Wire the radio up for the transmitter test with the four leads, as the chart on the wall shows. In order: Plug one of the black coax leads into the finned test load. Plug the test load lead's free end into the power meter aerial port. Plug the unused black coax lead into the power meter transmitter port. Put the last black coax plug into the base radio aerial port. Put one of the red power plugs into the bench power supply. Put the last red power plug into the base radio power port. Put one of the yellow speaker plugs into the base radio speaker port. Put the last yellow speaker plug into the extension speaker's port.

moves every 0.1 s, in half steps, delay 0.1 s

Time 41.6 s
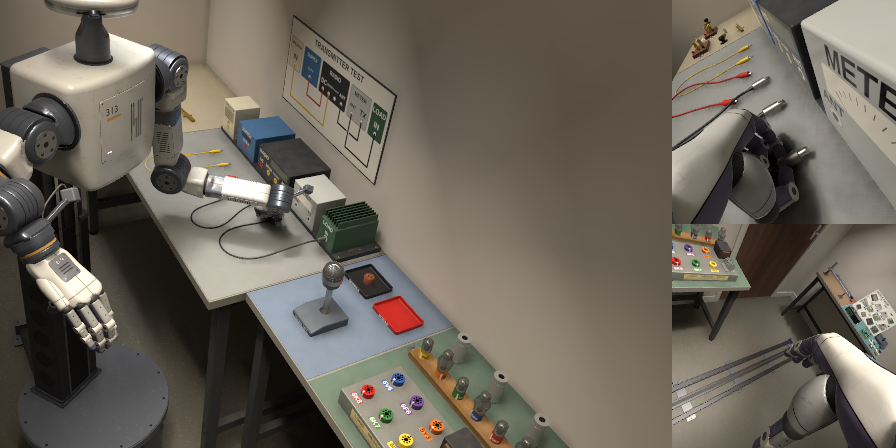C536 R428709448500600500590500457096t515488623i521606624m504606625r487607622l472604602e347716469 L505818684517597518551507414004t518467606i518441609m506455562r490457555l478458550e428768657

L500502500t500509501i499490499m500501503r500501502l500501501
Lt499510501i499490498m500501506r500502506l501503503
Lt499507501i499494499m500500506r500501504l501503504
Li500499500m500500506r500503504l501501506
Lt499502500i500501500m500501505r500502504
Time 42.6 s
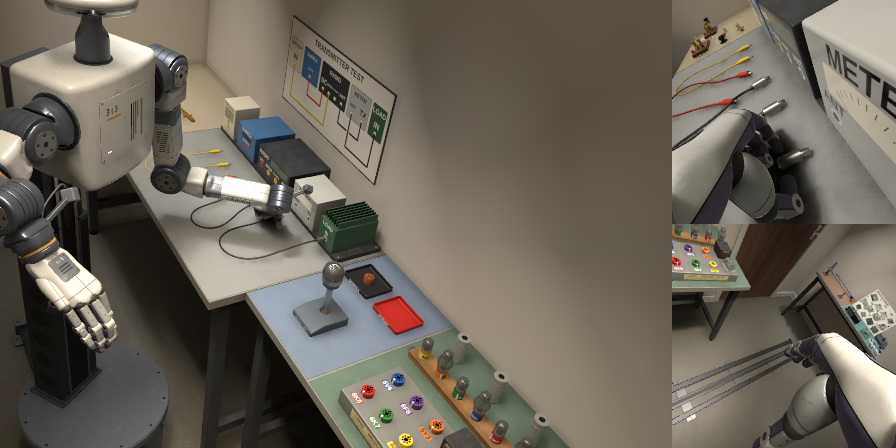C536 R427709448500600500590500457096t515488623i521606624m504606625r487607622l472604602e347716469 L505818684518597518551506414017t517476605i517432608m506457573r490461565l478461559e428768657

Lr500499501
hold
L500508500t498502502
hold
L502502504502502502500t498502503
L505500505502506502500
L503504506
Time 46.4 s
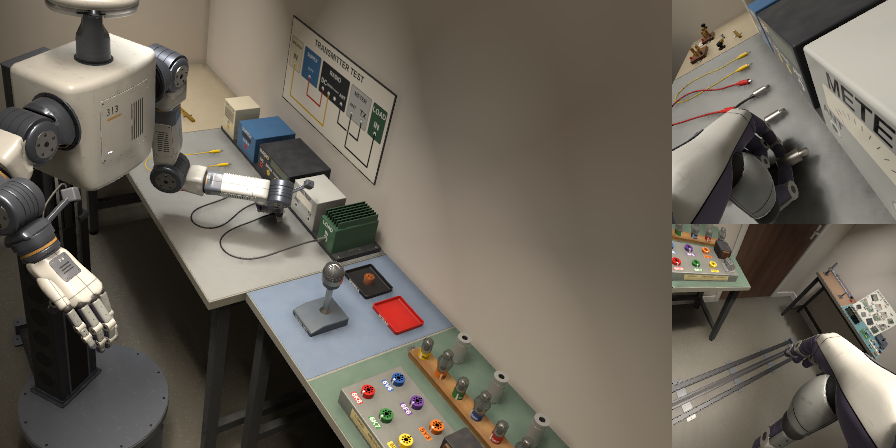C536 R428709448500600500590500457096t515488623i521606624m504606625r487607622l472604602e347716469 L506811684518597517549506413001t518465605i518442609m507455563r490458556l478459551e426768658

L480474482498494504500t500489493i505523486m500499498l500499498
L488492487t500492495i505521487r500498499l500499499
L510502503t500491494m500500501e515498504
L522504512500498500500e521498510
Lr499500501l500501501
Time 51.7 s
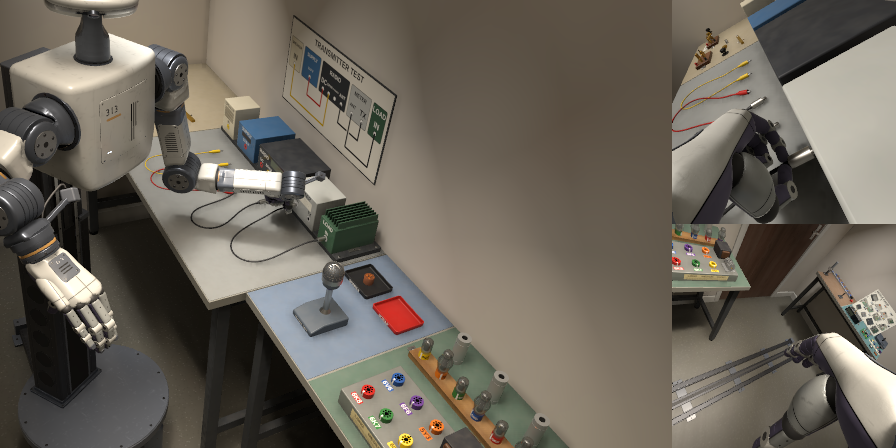C536 R428709448500600500590500457096t515488623i521606624m504606625r487607622l472604602e347716469 L512808687516597517552507415000t517463606i520447608m507456572r490460564l479461557e435767658

Lm500500497r500500497
Lt506471477m500500497r500500497l500500498
Li508528474m500500497r500500497l500500498
hold
Lt506472476i508529473m500500497r500499497l500499498
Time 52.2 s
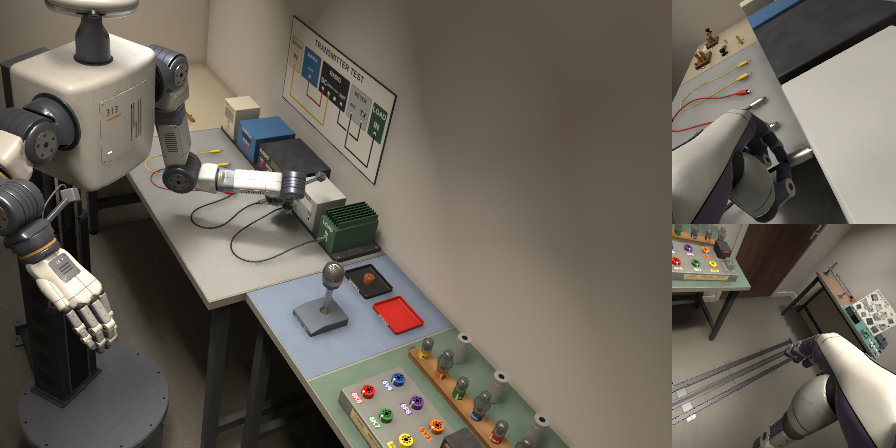C536 R428709448500600500590500457096t515488623i521606624m504606625r487607622l472604602e347716469 L513808687516597517551507414000t517461606i519446609m507456567r490460560l479460554e435767658

L504496503
L509494505m500500497l500499498
L513494507
L517494508t506472476m500499498r500499499l500499499e515496510
L521496510
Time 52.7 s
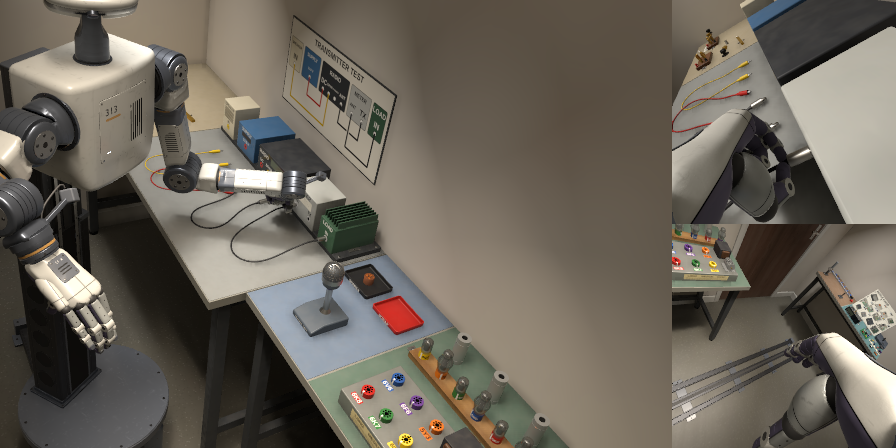C536 R427709448500600500590500457096t515488623i521606624m504606625r487607622l472604602e347716469 L513807687515597517552507415000t516461606i519446609m507456563r490459557l478459551e436767659

L525496511
L530494513t507472475i508530472r499498499
L527494511
L528494513
hold
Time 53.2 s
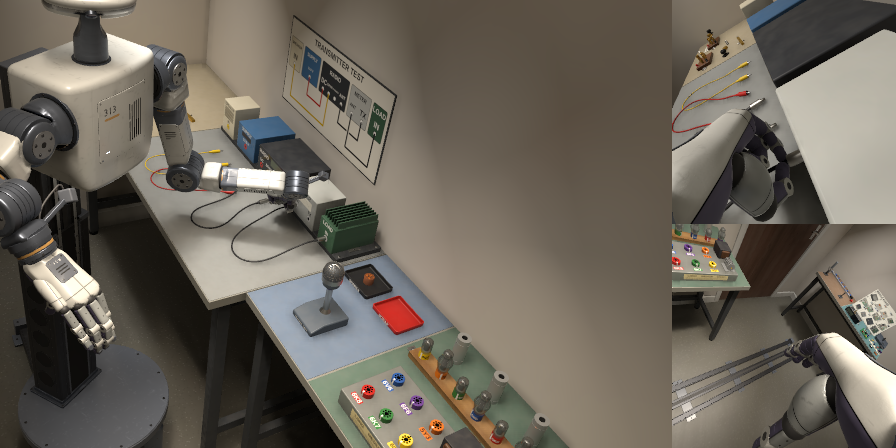C536 R427709447500600500590500457096t515488623i521606624m504606625r487607622l472604602e347716469 L514807687514598517552507415000t515460606i518445609m507455563r490457556l478458551e438766659

hold
L515496510
L505496507
L498496504
L492496501
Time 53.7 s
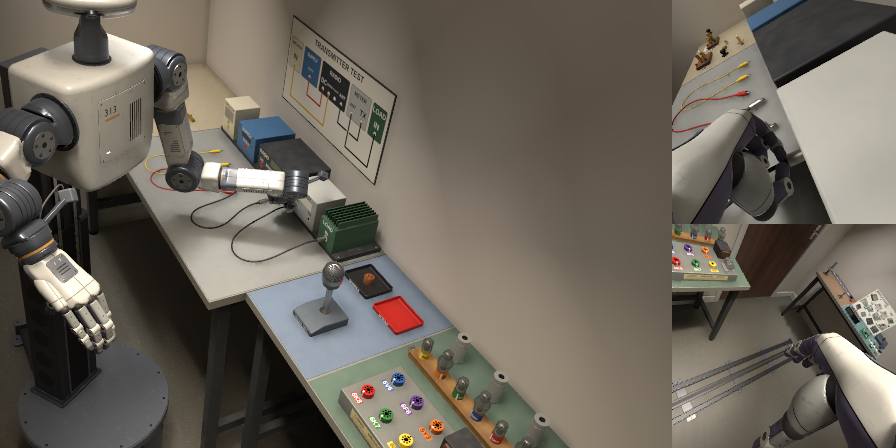C536 R428709448500600500590500457096t515488623i521606624m504606625r487607622l472604602e347716469 L514807687515597517552507415000t516460607i519445609m507455563r490457556l478458551e437766659

L492496499
hold
L494498499
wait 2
Lt506474478i507528475m500500501r500500501l500500501
Lt504487490i504514488m500501505r500500503l500500503
Lt502506498i500495497m499499507r500502507l501502506
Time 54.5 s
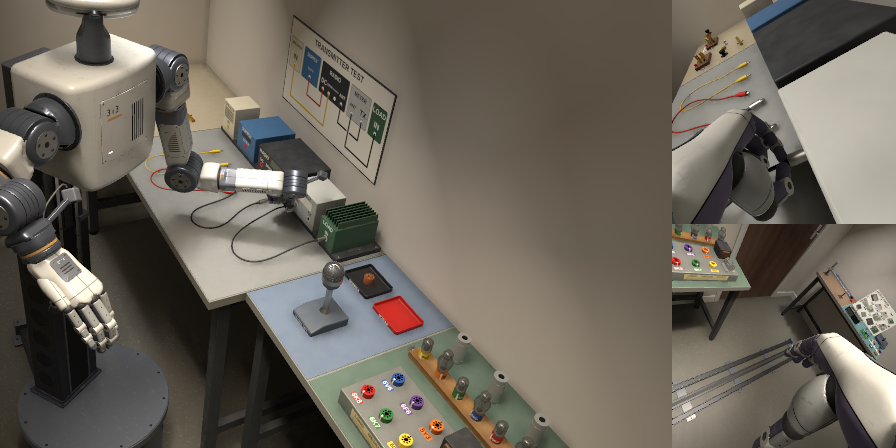C536 R428709448500600500590500457096t515488623i521606624m504606625r487607622l472604602e347716469 L514807687516597517551507414000t516460607i519445609m507455563r490457556l478458551e436767659

Lt501513501i499487499m499501509r500502508l501502506
Lt500515502i498485500
Lt500510502i499491501m500501504r500501503l501501503
Lt500502499l500500502
Li500501501r500500501l500500501
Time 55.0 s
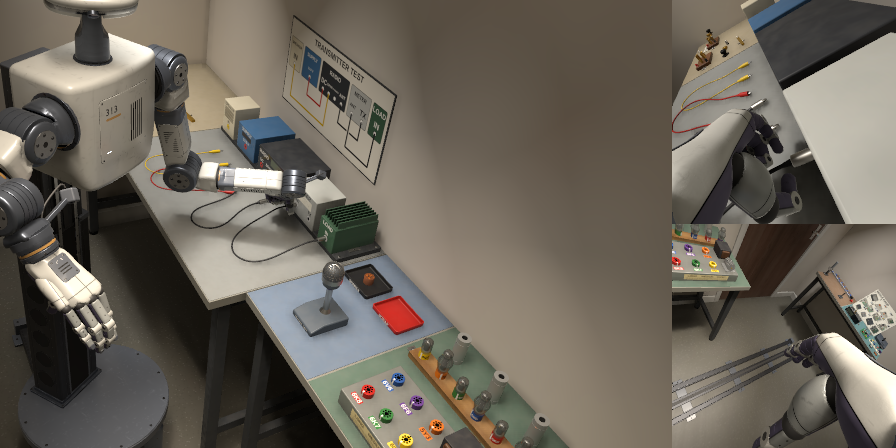C536 R428709448500600500590500457096t515488623i521606624m504606625r487607622l472604602e347716469 L513807687516597517552507415017t517475608i517431607m506456574r490460565l479461559e436767659

Li500501500
hold
hold
hold
L492488497
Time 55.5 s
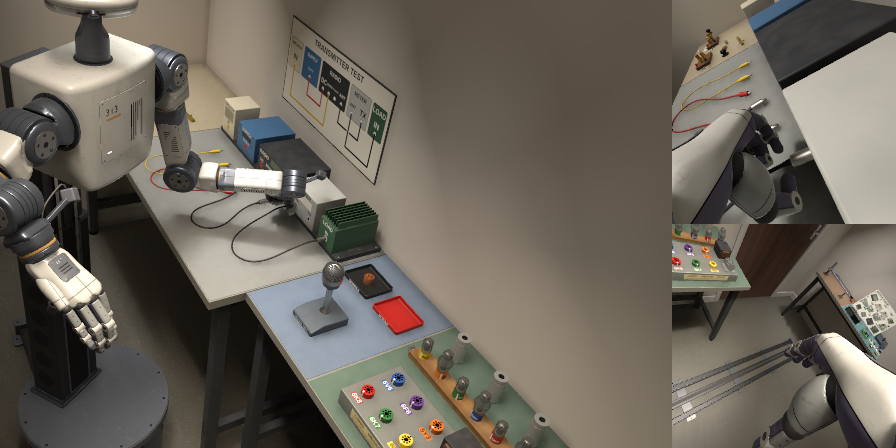C536 R428709448500600500590500457096t515488623i521606624m504606625r487607622l472604602e347716469 L513807687516597517552507415015t517474606i517432607m506456574r490460566l478461559e436767659

L478468488
L458460499500498500500
L436466524500496498500
L423490549502492498500e431498530
L423520564502490500500
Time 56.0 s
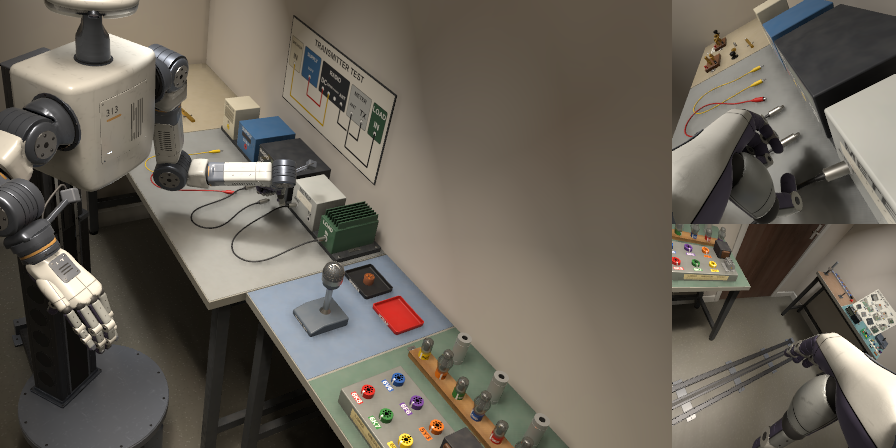C536 R428709448500600500590500457096t515488623i521606624m504606625r487607622l472604602e347716469 L500800691516597518554506416015t517474606i517432607m506456574r490460566l478461559e424767662

L437536562502492500500
L451538548500494500500
L471526528
L487512512
hold
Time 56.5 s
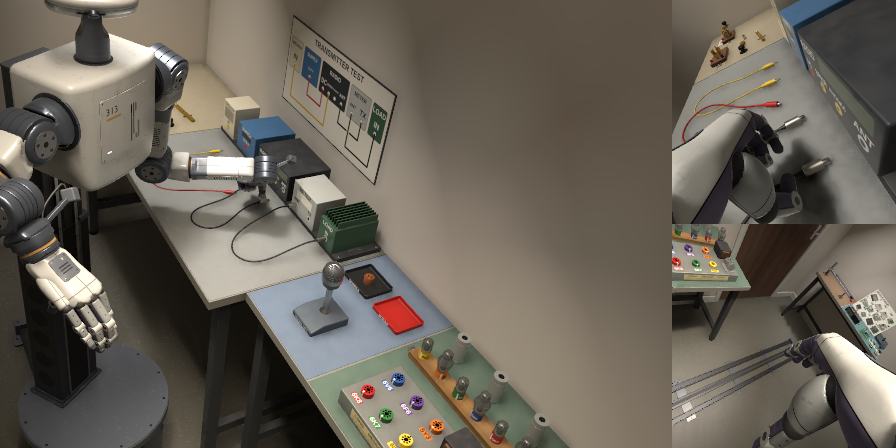C536 R428709448500600500590500457096t515488623i521606624m504606625r487607622l472604602e347716469 L489807701516597519558507419015t517474606i517432607m506456574r490460566l478461559e414766665

hold
L511514507
L520530512
L520536514
L518536512e517500504
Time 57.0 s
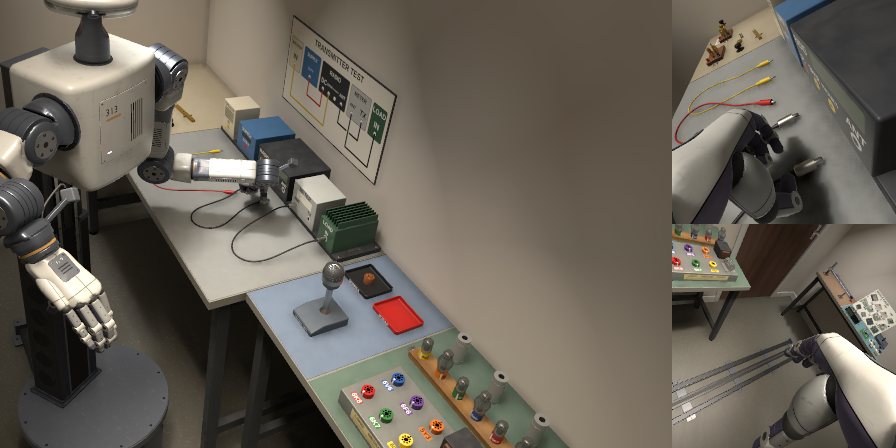C536 R428709448500600500590500457096t515488623i521606624m504606625r487607622l472604602e347716469 L492812703515597519558507419015t517474606i517432607m506456574r490460566l478461559e417766665

L511530507e511498505
L504526503
L502522500
L502520500
hold
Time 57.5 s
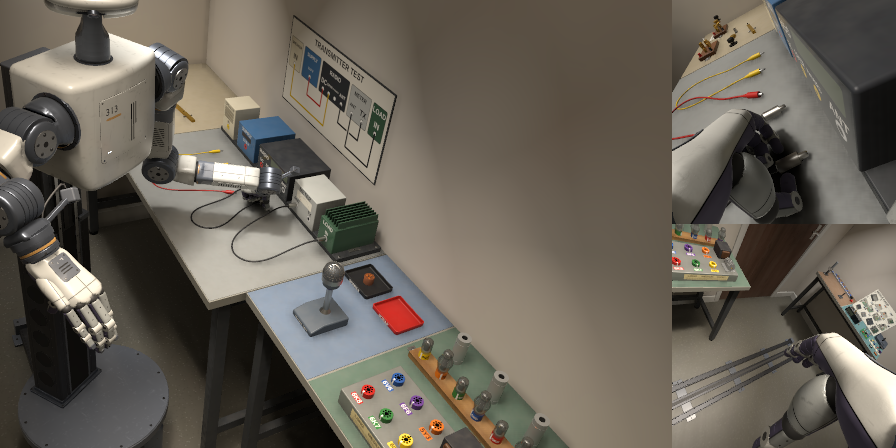C536 R428709448500600500590500457096t515488623i521606624m504606625r487607622l472604602e347716469 L494818704516597519558507419014t517474606i517432607m506456574r490460566l478461559e419766665

hold
L498506500500500500500
hold
Lt500501502
Lt500497501i500505500
hold
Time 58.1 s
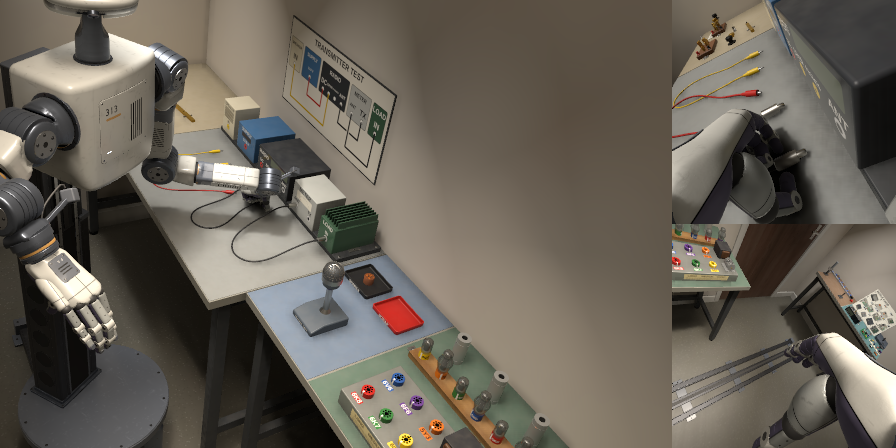C536 R427709448500600500590500457096t515488623i521606624m504606625r487607622l472604602e347716469 L494818704517597519558506419014t517473605i517433607m506456574r490460566l478461559e418766665

Lt500496501i500505501
L498506502i500505500
Li501505500
Lt500501501i501506500
Li501505500
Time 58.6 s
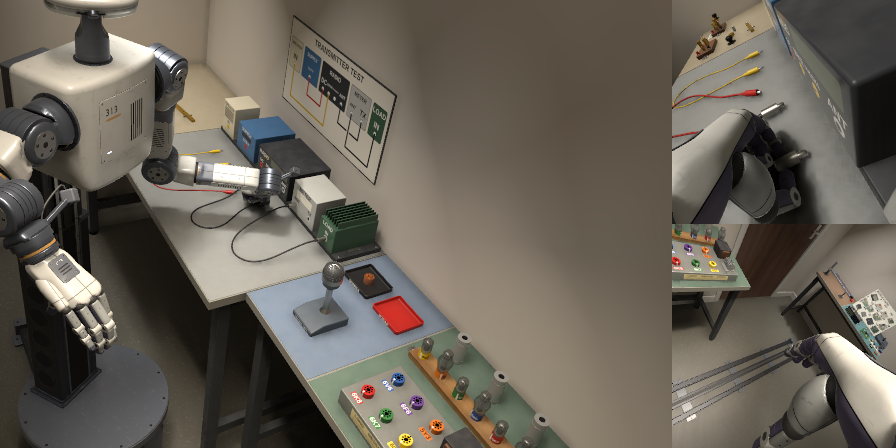C536 R428709448500600500590500457096t515488623i521606624m504606625r487607622l472604602e347716469 L494818704517597519558506419006t518470606i518441608m506456574r490460566l478461559e419766665

hold
Lt501488496i502510494m500500499r500500499l501500499
Lt502477488i504519485m500500497r500500497l501500497
L498506502t504469481i506524478
Lt504472482m500500497r500500497l501500497
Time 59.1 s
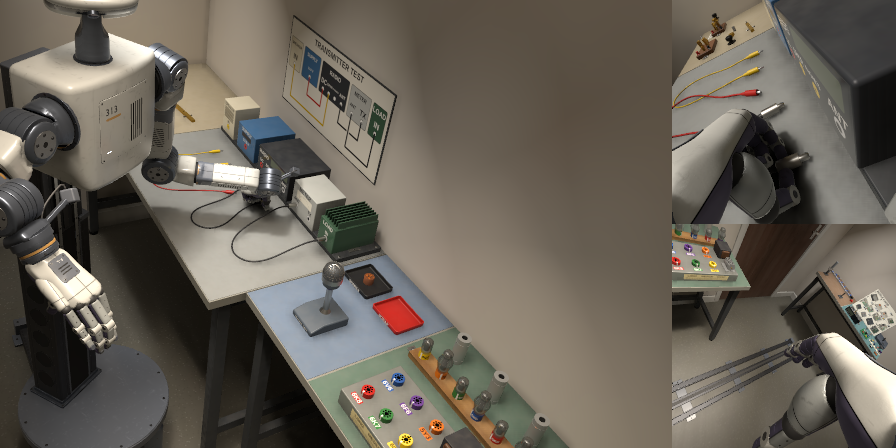C536 R428709448500600500590500457096t515488623i521606624m504606625r487607622l472604602e347716469 L494819704517597519558506419002t518467605i519444607m506456572r490460564l479461557e419766665

Lt504471481i506527478m500500497r500500497
Lm500500497l500500498
Li507528477m500500497r500500497l500500498
hold
Li507528476m500500497r500499497l500499498
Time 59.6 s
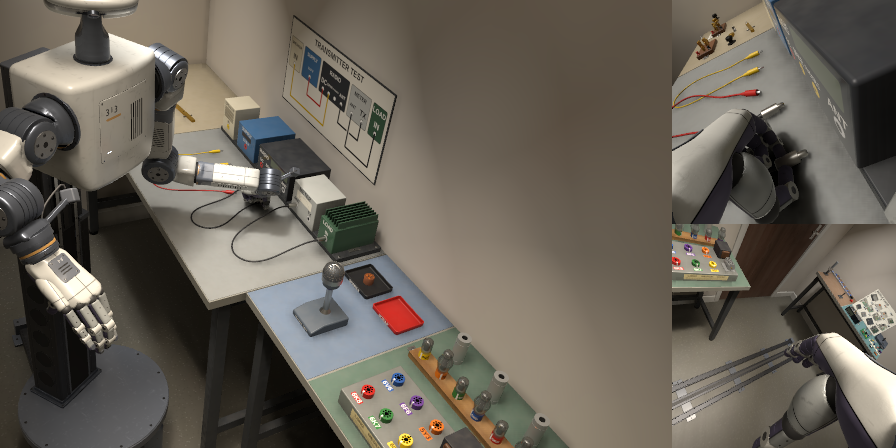C536 R428709448500600500590500457096t515488623i521606624m504606625r487607622l472604602e347716469 L494819704516597519558506419001t518465605i519443608m506456567r490460560l479461554e419766665

hold
Lm500500497r500499498l500499498
hold
L498492502
L498470502m500499499r500499499l500499499
L500448498t504475482i507528478
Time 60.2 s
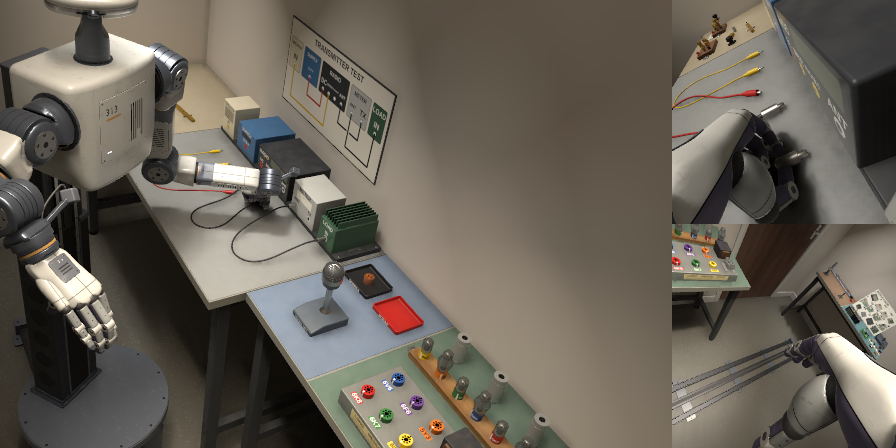C536 R428709448500600500590500457096t515488623i521606624m504606625r487607622l472604602e347716469 L494818704516597519558507419001t518465605i518443608m506456563r490459557l478459551e418766665

L503436490t503478486i506525482m500499498r499499499l500499499
L509434473t502482489i505522485m500499498r499499498l500499498e510500503
L520438449500502500500t501486492i504519488m500499498e522502495
L528452430500504502500t501487492i504518488m500499500r500498499l500499500
L532468418500504502500t502483490i505521486m500500501r500499500l500500501
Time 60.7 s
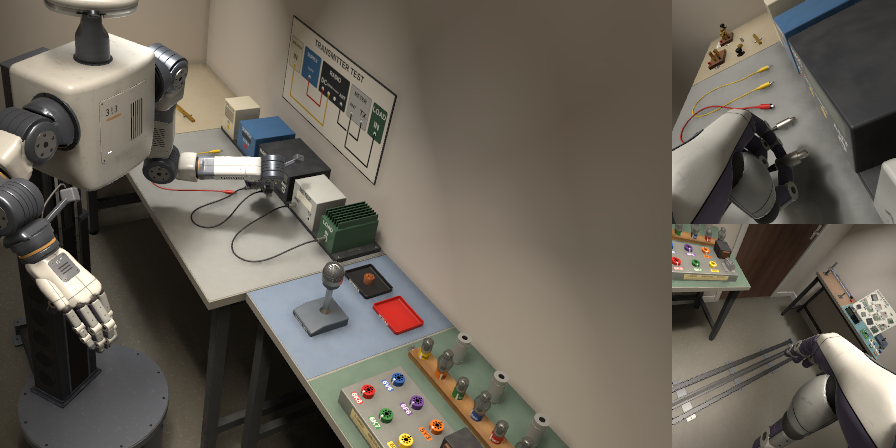C536 R428709448500600500590500457096t515488623i521606624m504606625r487607622l472604602e347716469 L496802697516597519557506418002t518465606i518443609m506454561r490457554l478457549e422767664

L534484411500504502500t502483490
L533494409498506500500t501488493i503517489e534510431
L533506409498506500500e531508424
L534520411r500500501
L535532425500504500500l501501501
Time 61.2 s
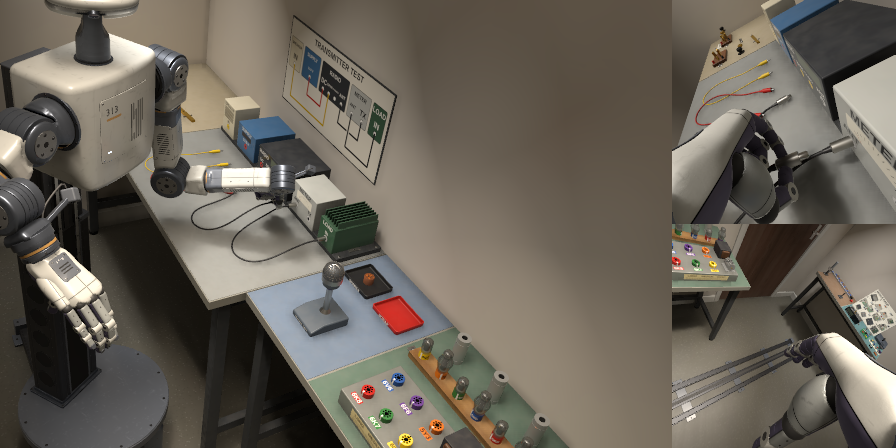C536 R428709448500600500590500457096t515488623i521606624m504606625r487607622l472604602e347716469 L505799674516597518553507416002t517466606i520443609m506454562r490457555l477457550e431768648

L536542447
L537540473
L538526497498502500500t502486492i502518488m500501501
L529510509t503483490i503520486
hold
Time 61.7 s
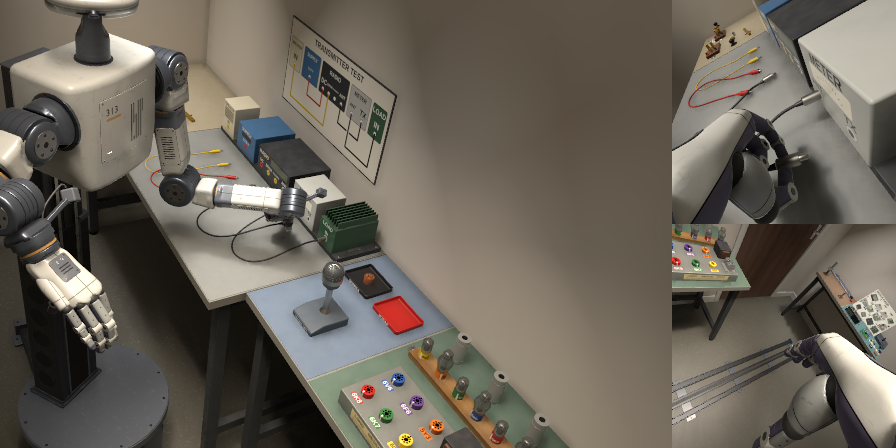C536 R428709448500600500590500457096t515488623i521606624m504606625r487607622l472604602e347716469 L515808665516597517551507414002t517466606i519443609m506455562r490457556l478458551e439767643

L502500502500500500500t502487493i503516489r500500499
hold
hold
L515500508500496500500
L528500517500492500500
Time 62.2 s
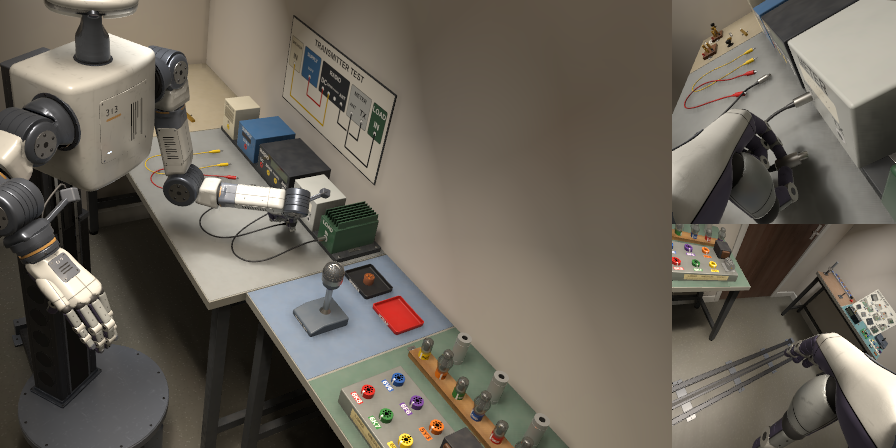C536 R428709448500600500590500457096t515488623i521606624m504606625r487607622l472604602e347716469 L516808666516597517552507415002t517466606i518443609m506455563r490457555l478458551e440767643

L533498520500492500500
L530498519500494500500
L524498513500496500500
L517500510
L513500508
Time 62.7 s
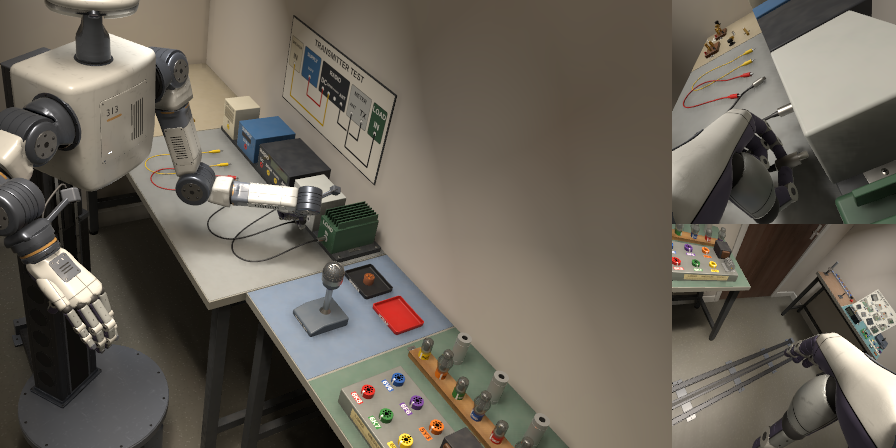C536 R428709448500600500590500457096t515488623i521606624m504606625r487607622l472604602e347716469 L523808670515597518556507418002t517466606i518443609m506455563r490457555l478458551e448765644

L511500507
L509500505
L511500505
L513498507t503486492i504518488
L513498507t503483490i505520486
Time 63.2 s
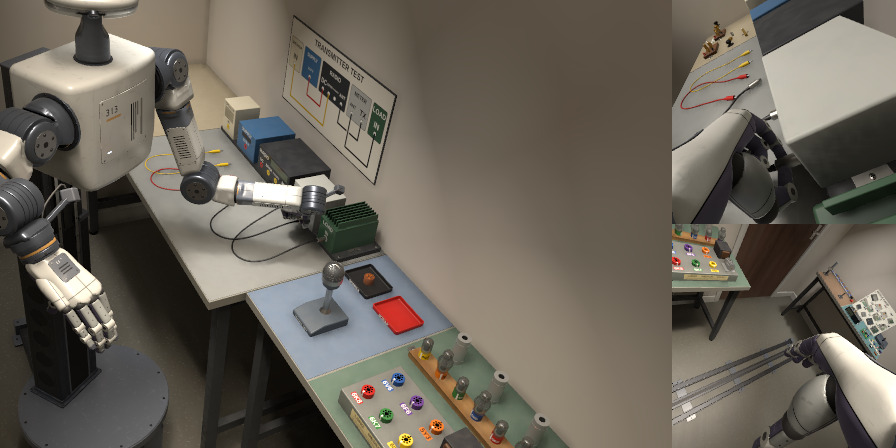C536 R427709448500600500590500457096t515488623i521606624m504606625r487607622l472604602e347716469 L526808671515597518556507418002t517466606i518443608m506455563r490457555l478458551e451764644

L515500508t503480487i505523483
L517500508t504477485i506525480
L521498508t506475483i507527478
L521500508t506473480i507529475
hold
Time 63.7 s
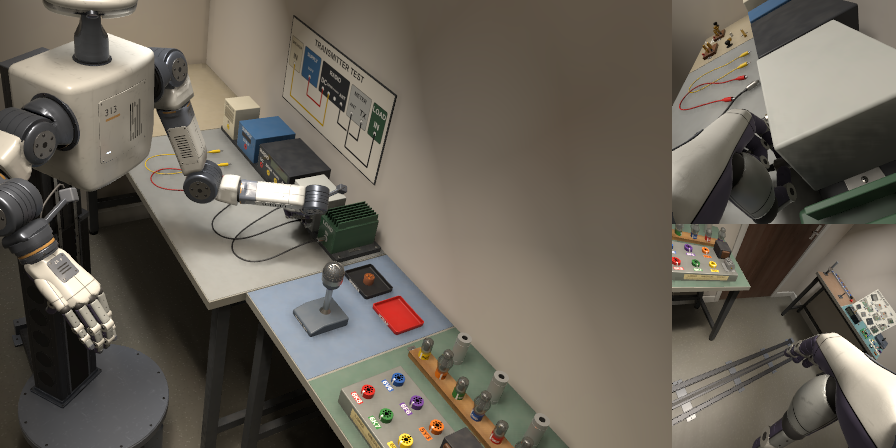C536 R427709448500600500590500457096t515488623i521606624m504606625r487607622l472604602e347716469 L528808672514597518557507418001t516465605i518443608m506455563r490457555l478458551e453763644

hold
Lt507474481i508530474
hold
hold
L509498505t507474480i508529475
L500498504
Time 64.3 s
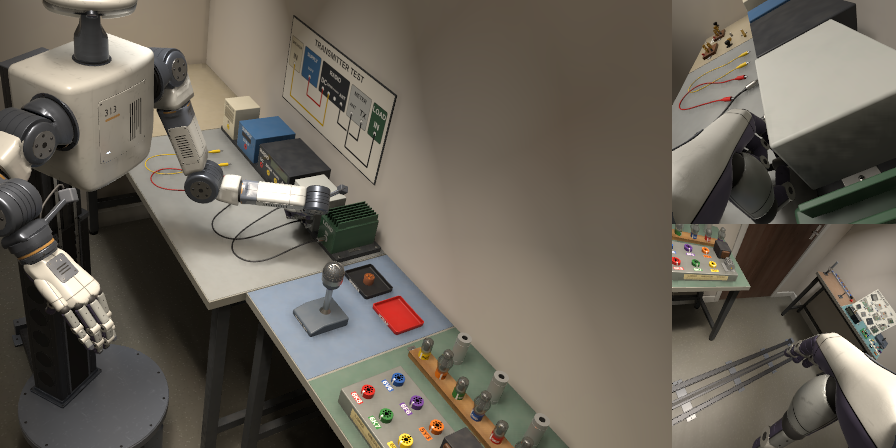C536 R427709448500600500590500457096t515488623i521606624m504606625r487607622l472604602e347716469 L528808672515597518557507418000t515464605i518442608m506455563r490457555l478458551e453763644

L496498502
L494498501
L494498501
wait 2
Lt502485491i504517490
Lt499500500i500501500
Lt500502500i500498500
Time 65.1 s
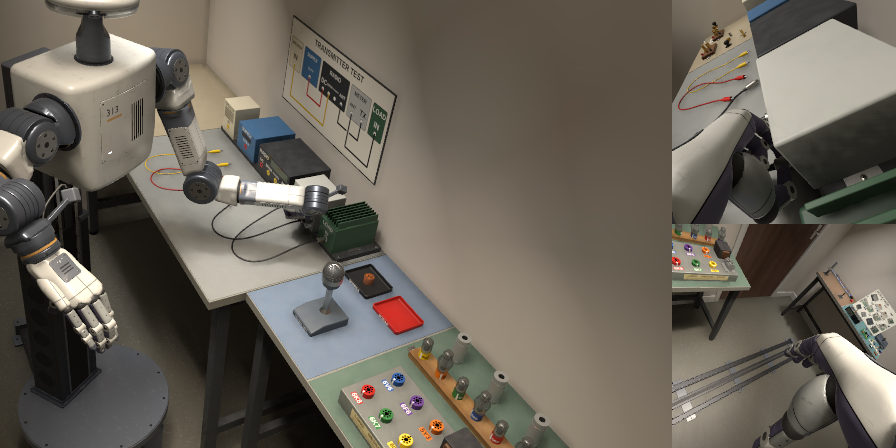C536 R428709448500600500590500457096t515488623i521606624m504606625r487607622l472604602e347716469 L527808672515597518556507417001t517465606i518442609m506455563r490457555l478458551e452764644

Lt501504500i500497499
Lt500509499i499491498m500501503r500501502l500501501
Lt500510500i499491499m500501507r500502506l501503503
Lt500505501i499495500m500502507r500501504l501502505
Lt500500501m500500506r500503504
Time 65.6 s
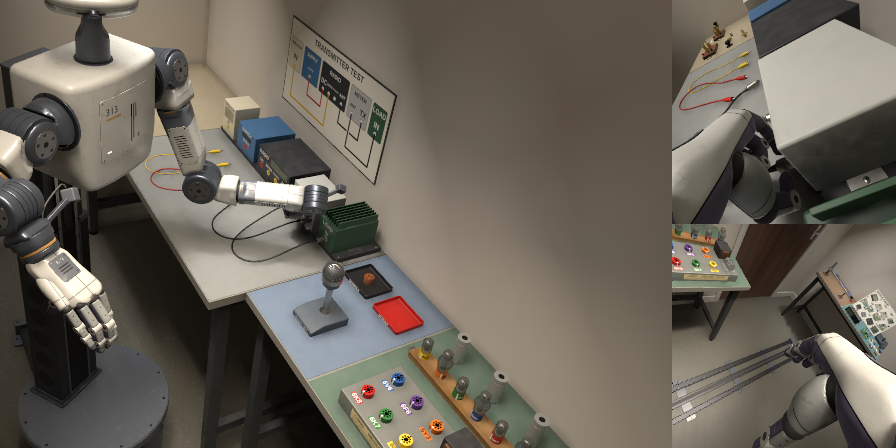C536 R428709448500600500590500457096t515488623i521606624m504606625r487607622l472604602e347716469 L527808672515597518556507418016t517476606i517432608m506457568r490459559l478461553e451764644

Lt500498500m500500505r500501505
Ll500500502
L494490497r500499503
L481470490r500500502l500500502e485504506
L463458496500498500500
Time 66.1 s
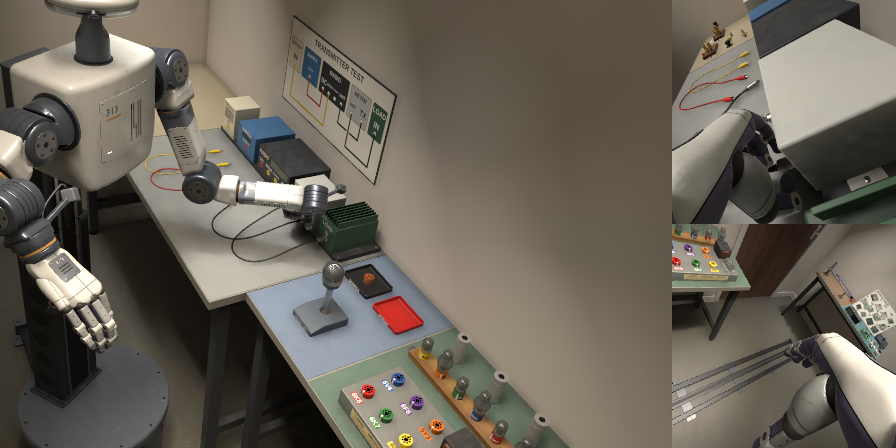C536 R428709448500600500590500457096t515488623i521606624m504606625r487607622l472604602e347716469 L526806672515597518556507418015t517474606i517432608m506457574r490460565l478461557e450765645

L448456518500496500500l501500502
L435470542500494500500
L431486565502492500500
L431498577502490500500
L429500583500490500500
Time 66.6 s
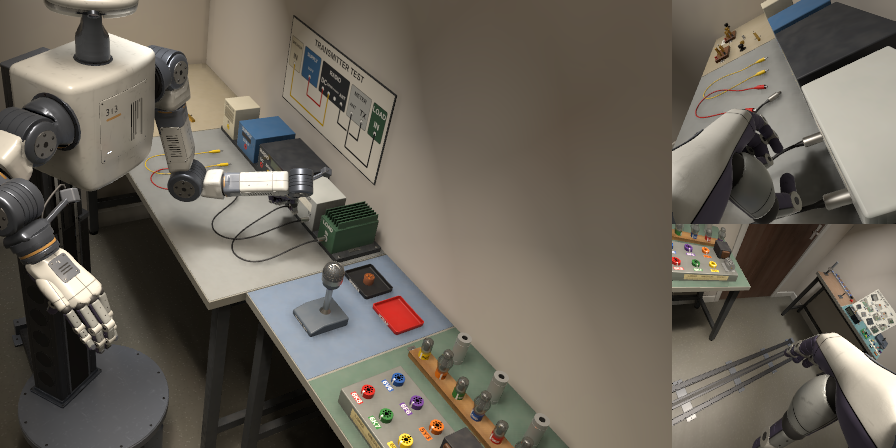C536 R428709448500600500590500457096t515488623i521606624m504606625r487607622l472604602e347716469 L511798681514597519560507420014t517474606i517432608m506457574r490460566l479461559e436767651

L431500581500490500500
L431500581502490500500
L429502579502490500500
L431506579502490500500
L431516577500490500500e447494529
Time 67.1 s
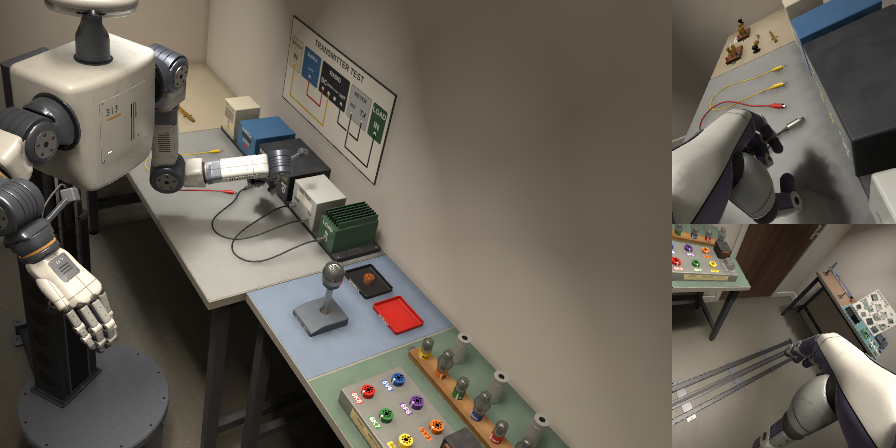C536 R428709448500600500590500457096t515488623i521606624m504606625r487607622l472604602e347716469 L492799702513597521567507426014t517474606i517432608m506457574r490460566l479461559e421767659

L434530574500490500500e449492526
L445536565502492500500e458494519
L459534547502494500500
L475524527
L489512509500498500500
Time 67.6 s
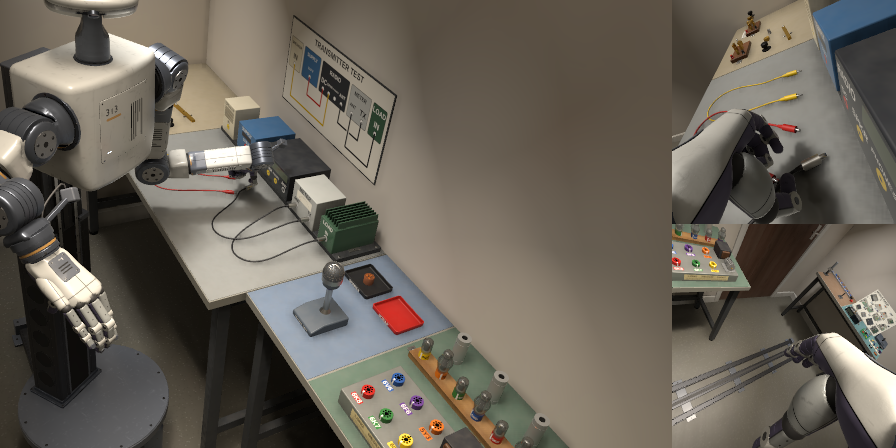C536 R428709448500600500590500457096t515488623i521606624m504606625r487607622l472604602e347716469 L477806718512597522572507431014t517474606i517432608m506457574r490460566l479461559e411766663

L498502500
hold
hold
L509516507
L516530514
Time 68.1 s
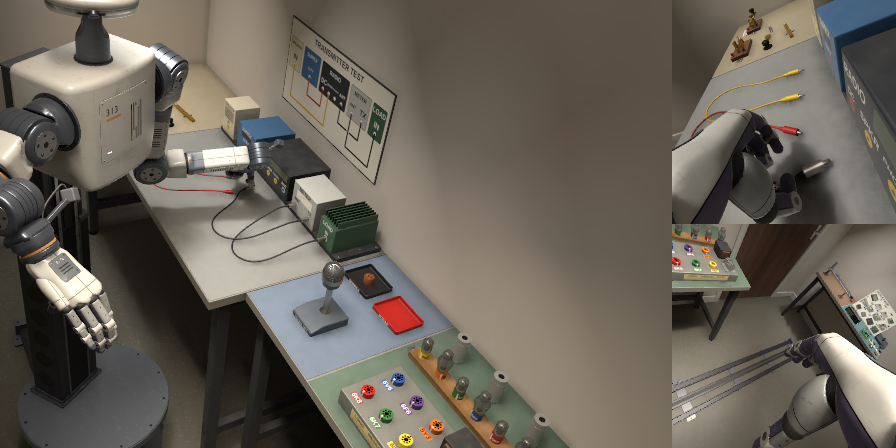C536 R428709448500600500590500457096t515488623i521606624m504606625r487607622l472604602e347716469 L477808719512597522573507431014t517474606i517432608m506457574r490460566l479461559e412766663

L518538516
L516536514
L511530509
L505524505
L500522502
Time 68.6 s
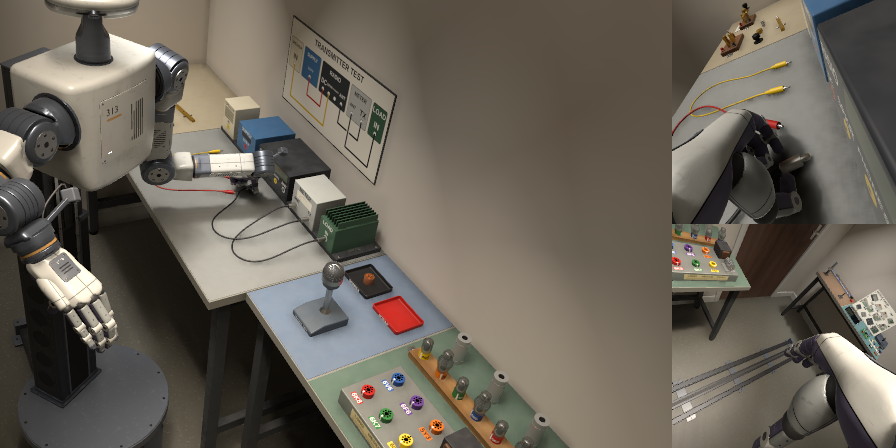C536 R428709448500600500590500457096t515488623i521606624m504606625r487607622l472604602e347716469 L481817723512597522573507432014t517474606i517432608m506457574r490460566l479461559e416767664

L500520500
L500512500
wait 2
Lt500501502
hold
Lt501496501i501505500
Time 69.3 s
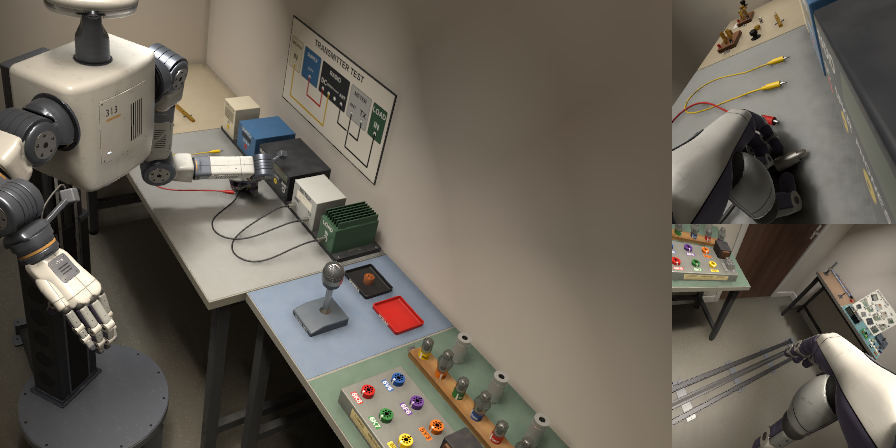C536 R427709448500600500590500457096t515488623i521606624m504606625r487607622l472604602e347716469 L481818723512597522573506431014t517473606i517432608m506457574r490460566l479461559e417767663

hold
Li501505500
Li500505500
Lt500498501i500505500
Lt500502501i501505500
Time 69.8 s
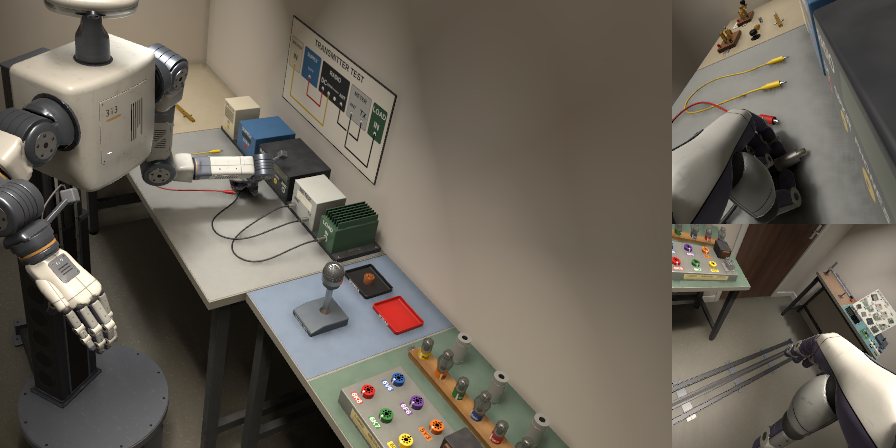C536 R428709448500600500590500457096t515488623i521606624m504606625r487607622l472604602e347716469 L481818722513597522572506431007t518470606i518440608m506457574r490460566l479461559e417767663

Li501505500
Li501505500
Lt500494499i501505497
L500506500t502482493i503514489m500500498r500500497l500500498
Lt503472484i505522480m500500497
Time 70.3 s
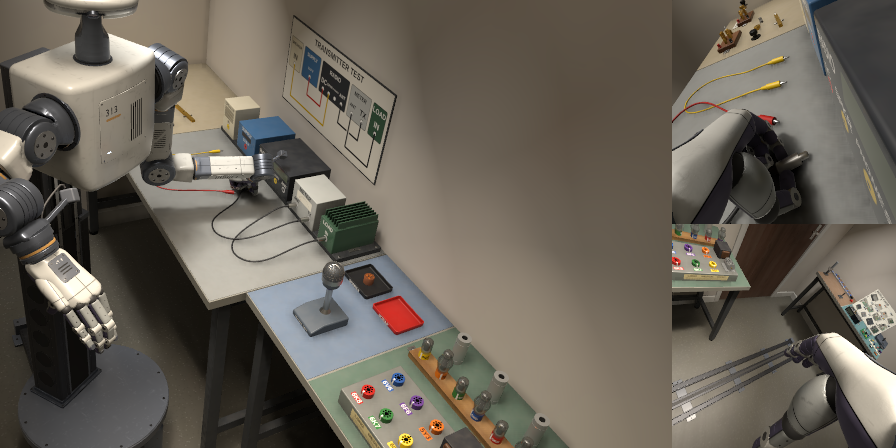C536 R428709448500600500590500457096t515488623i521606624m504606625r487607622l472604602e347716469 L481819722512597522573506431003t518468605i519444607m506457573r490460565l479461559e417767663

Lt504472482i506525478m500500497r500500497l501500497
Lt504471482i507527478m500500497r500500497
Lm500500497r500500497l501499498
Li507528477m500500497r500500497l500500498
Lt503473481i507528476m500500497r500500497l500500498
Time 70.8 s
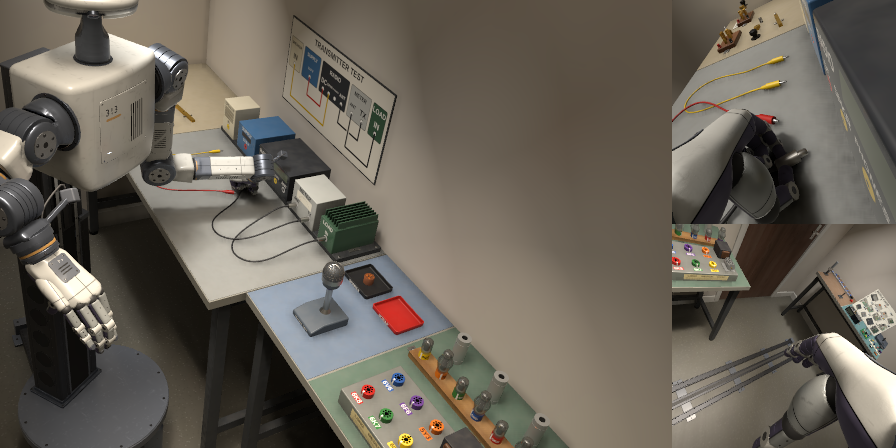C536 R428709448500600500590500457096t515488623i521606624m504606625r487607622l472604602e347716469 L481819722512597522573507431000t518465605i518443608m506457568r490460561l479460555e417767663

hold
Lm500500497r500499497l500499498
L498490500e495496507
L496468500e491496511
L500444498t504476483i507528477m500499498r499499499l500499499
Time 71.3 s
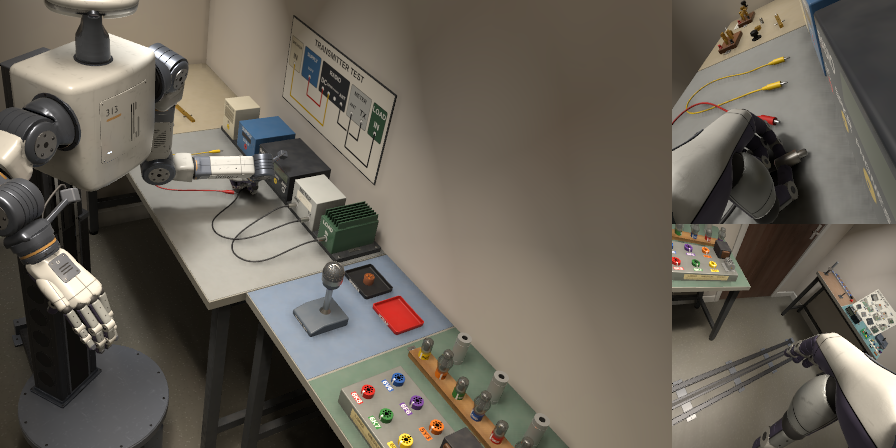C536 R428709448500600500590500457096t515488623i521606624m504606625r487607622l472604602e347716469 L481816723512597522573507432000t518465605i518442608m507457564r490459557l479460552e416766664

L503430492500502500500t503479487i506526481m500499498r499499498l500499498
L509428473500508500500t502483490i505523485m500499497
L516434448500516502500t501487493i504519488m500499498r500499498l500499498
L521454425498524502500t502484490i505521485m500499499r500498499l500499499e485500490
L524484413498530502500t502481488i505523482m500499501r500498500e482502484
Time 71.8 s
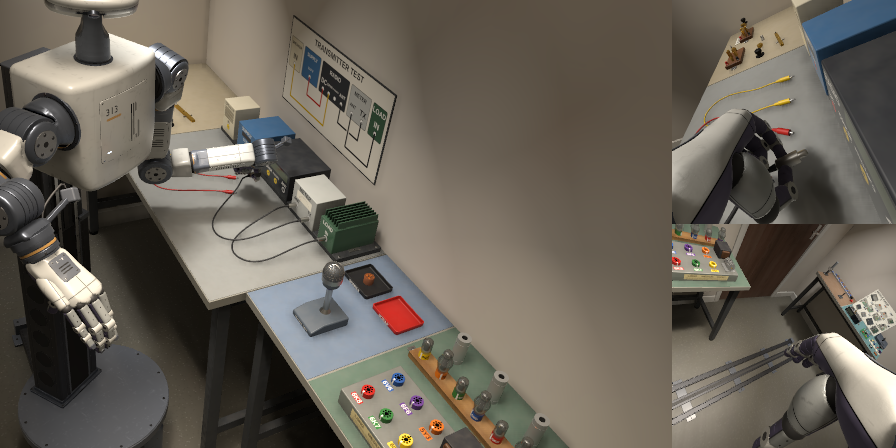C536 R428709448500600500590500457096t515488623i521606624m504606625r487607622l472604602e347716469 L484799712514597521565507424002t518465606i518443609m507455561r490458555l478458550e414766663

L527518422498528502500t503478486i506525480m500500501l500500501e486502482
L530546444498520500500t503476484i507527477
L535548472500512500500
L538532497500506500500t503480487i506524481
L532514512t503479486i506525480
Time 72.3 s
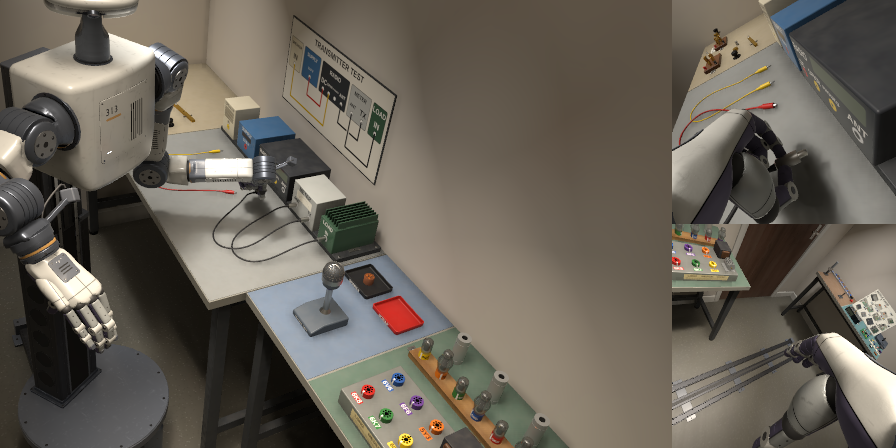C536 R428709448500600500590500457096t515488623i521606624m504606625r487607622l472604602e347716469 L492807700516597518551507415001t518465605i518443608m507455562r490457555l478458551e415767660

Lt502482489i505523483l501500499
L502500502t501486492i504519487m500499499r500499499
Lt501489494i504517489m500500499r500500499
hold
Lm500500501r500500501l500500501
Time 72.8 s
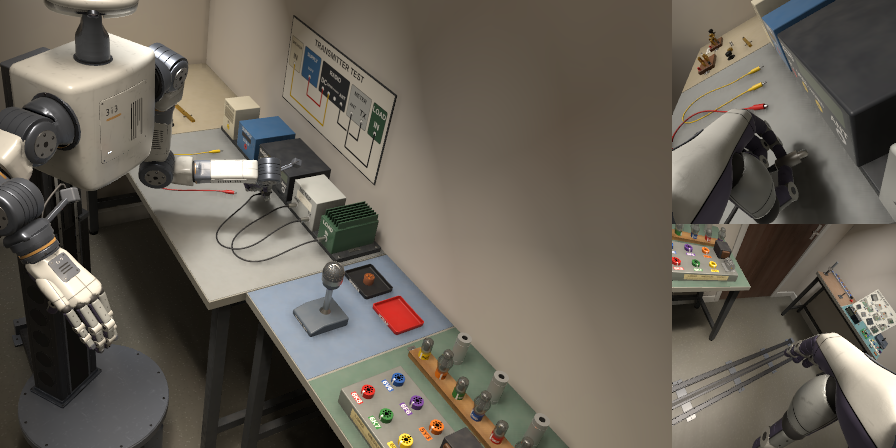C536 R428709448500600500590500457096t515488623i521606624m504606625r487607622l472604602e347716469 L494808701516597517551507415002t518466606i518443609m507455561r490457555l478458550e417767660

L504502503
L517502510
L528500515500500498500
L532500516502500498500
L528500517
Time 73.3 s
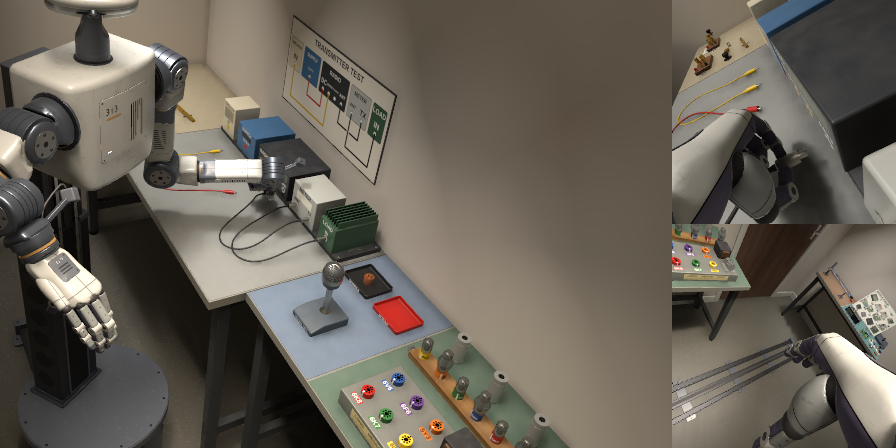C536 R428709448500600500590500457096t515488623i521606624m504606625r487607622l472604602e347716469 L499808704517597518552507415002t518466606i518443609m506454562r490456556l478458551e422767661

L522500514
L517500510
L513500507
L511498507
L511498505
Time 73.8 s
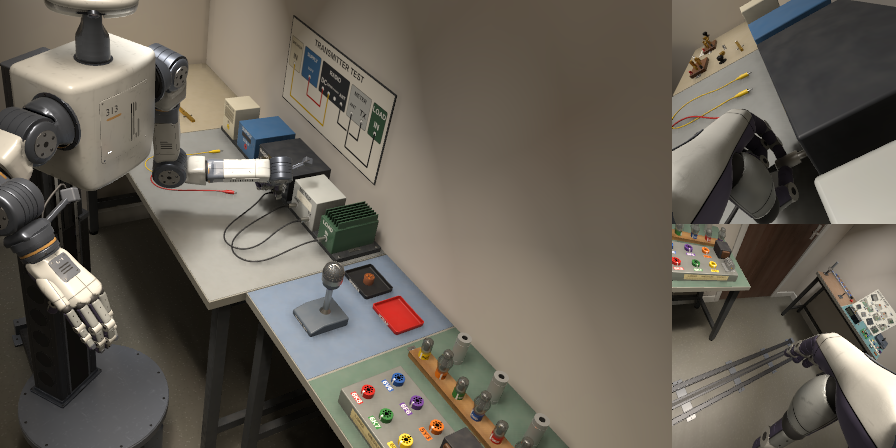C536 R428709448500600500590500457096t515488623i521606624m504606625r487607622l472604602e347716469 L503808707517597518552507415002t518466606i518443609m506454562r490456556l478458551e426767663

L511500505
L513500505t501486492i504519487
L517500506t502483490i505521484e513498510
L519500506t503480488i506524482
L519500506500500498500t504478486i506526479
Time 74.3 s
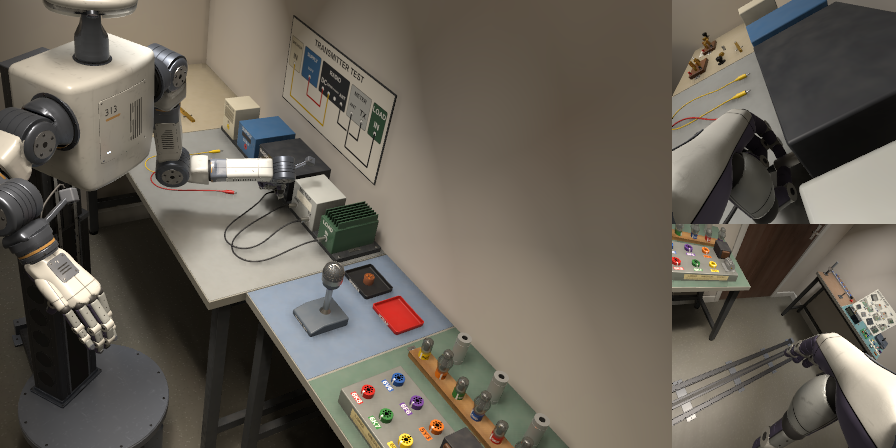C536 R427709448500600500590500457096t515488623i521606624m504606625r487607622l472604602e347716469 L505808708516597518552507415002t516465605i518443608m506454562r490456556l478458551e428766664

L523498505t505475484i507528476
L525498505t506474482i508529474
Lt507474481i508529475m500501500
L519500504
Lt507475482
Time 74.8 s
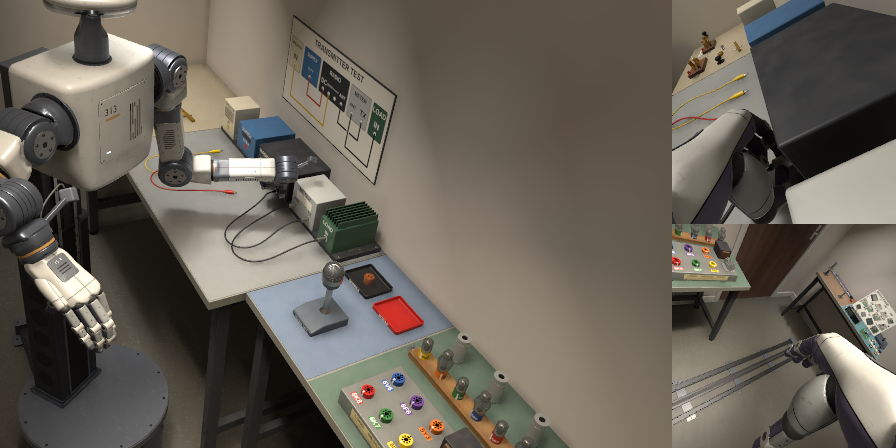C536 R427709448500600500590500457096t515488623i521606624m504606625r487607622l472604602e347716469 L507808708517597518553507415000t515463604i518441608m507455562r490456556l478458551e430766664

hold
hold
L510498503
L502498502
L498500500
